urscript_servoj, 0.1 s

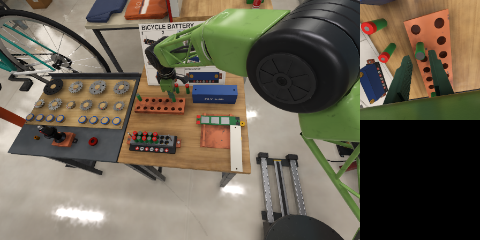R joints 2 51 74 0 55 -42, 1027 -33 78, 0 0 -100, -64 77 0, 30. Torso joints 560. Camera 595 225 727, 41 -25 -88, -69 -71 -12
servoj([0.0342, 0.8829, 1.2919, -0.0021, 0.9663, -0.7281])
rq_move(182)
set_torso([0.560])

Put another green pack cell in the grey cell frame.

servoj([0.0332, 0.8922, 1.2987, -0.0021, 0.9506, -0.7271])
